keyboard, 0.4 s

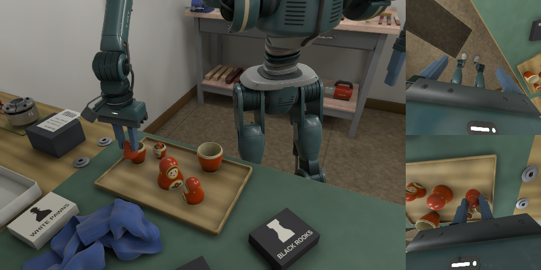R -205 438 584, 0 100 -1, -95 0 32, 26. L 442 265 567, 0 100 0, -98 0 -20, 110. Base. Camera 540, -2 58 82, 100 3 0

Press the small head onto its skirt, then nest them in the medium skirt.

R> d16 w17 q42 x10
